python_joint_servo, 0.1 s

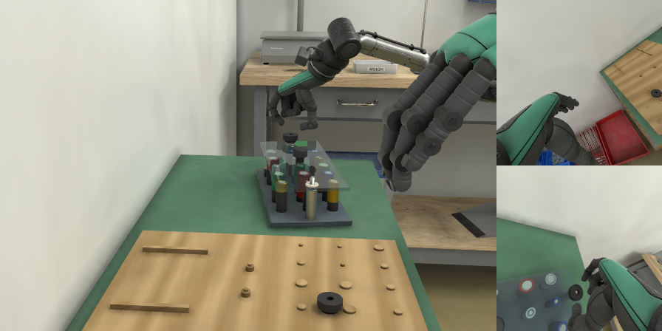R joints 45 79 -18 109 52 -89 61, 525 -471 924, 1 -1 -100, 74 -67 1, 26, tips 14 18 107, 16 76 107, 6 44 66, -10 42 58, -22 41 53. L joints 108 79 -52 122 88 -99 41, 441 295 1094, 0 1 -100, -100 1 0, 96, tips 15 12 123, 21 -106 124, 4 -106 125, -13 -107 122, -28 -104 102. Torso joints 161. Base. Camera 603 702 1227, 1 -95 -31, -100 -1 1
right.servo_j([0.780, 1.382, -0.311, 1.906, 0.902, -1.546, 1.059])
right.gripper.move(0.026)
right.move_thumb(0.014, 0.018, 0.107)
right.move_index(0.016, 0.076, 0.107)
right.move_middle(0.006, 0.044, 0.066)
right.move_ring(-0.010, 0.042, 0.058)
right.move_little(-0.022, 0.041, 0.053)
left.servo_j([1.887, 1.372, -0.907, 2.137, 1.539, -1.721, 0.717])
left.gripper.move(0.096)
left.move_thumb(0.015, 0.012, 0.123)
left.move_index(0.021, -0.106, 0.124)
left.move_middle(0.004, -0.106, 0.125)
left.move_ring(-0.013, -0.107, 0.122)
left.move_little(-0.028, -0.104, 0.102)
torso.move(0.161)
base.move(0.000, 0.000, 0.000)

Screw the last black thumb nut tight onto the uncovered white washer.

right.servo_j([0.823, 1.328, -0.322, 1.985, 0.899, -1.595, 1.035])
right.gripper.move(0.029)
right.move_thumb(0.015, 0.017, 0.107)
right.move_index(0.016, 0.078, 0.107)
right.move_middle(0.006, 0.044, 0.072)
right.move_ring(-0.010, 0.041, 0.063)
right.move_little(-0.021, 0.040, 0.056)
base.move(0.000, 0.000, 0.001)
